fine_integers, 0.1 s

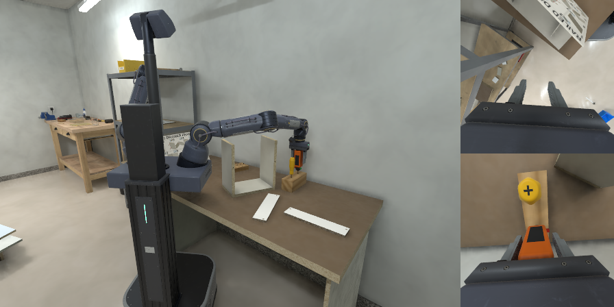R 326 -735 158, -1 -2 -100, 56 83 -2, 62. L 495 329 359, 13 4 -99, -99 9 -13, 45. Base. Camera -1086 -503 597, 95 13 -27, 13 -99 -1
32623,-73503,15790,-9237,-29997,326,6200,49539,32879,35863,-20362,22276,-957,4483,0,0,0

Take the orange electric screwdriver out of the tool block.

32619,-73583,15764,-9099,-30026,308,2200,49535,32855,35872,-20362,22276,-981,4483,2,2,2
